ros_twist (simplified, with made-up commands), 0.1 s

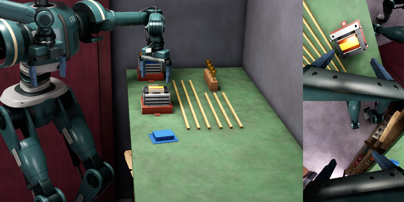R 291 -198 1051, 0 0 -100, 0 100 0, 110. L 341 307 927, 1 -1 -100, -99 -16 -1, 110. Base. Camera 1562 -1133 1623, -60 70 -39, 76 65 0

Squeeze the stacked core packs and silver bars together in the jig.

right_twist: {linear: {x: 0.000, y: 0.000, z: 0.000}, angular: {x: 0.00, y: 0.00, z: 0.00}}
right_gripper: {position: 0.110}
left_twist: {linear: {x: 0.048, y: -0.038, z: 0.004}, angular: {x: -0.01, y: 0.00, z: -1.76}}
left_gripper: {position: 0.110}
cmd_vel: {linear: {x: 0.000, y: 0.000}, angular: {z: 0.00}}
